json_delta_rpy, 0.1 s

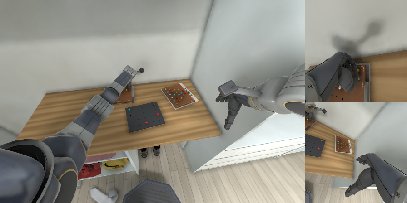R 390 -181 296, 0 0 -100, 100 2 0, 96, tips 15 -12 123, 21 106 124, 4 106 125, -13 107 122, -28 104 102. L 730 332 21, 0 0 -100, -67 -74 0, 0, tips 17 -38 102, 20 -51 102, 7 -43 72, -10 -41 64, -21 -40 57. Base. Camera 109 14 619, 65 13 -75, 19 -98 0

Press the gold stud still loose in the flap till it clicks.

{"right": {"position": {"x": -0.3, "y": 0.2, "z": 0.1}}, "left": {"position": {"x": -0.2, "y": -1.3, "z": 9.2}, "rotation": {"roll": -0.1, "pitch": 0.1, "yaw": -0.2}, "thumb": {"thumb_x": -0.2, "thumb_y": 1.8, "thumb_z": 0.9}, "index": {"index_x": -0.5, "index_y": -2.0, "index_z": 0.4}}}
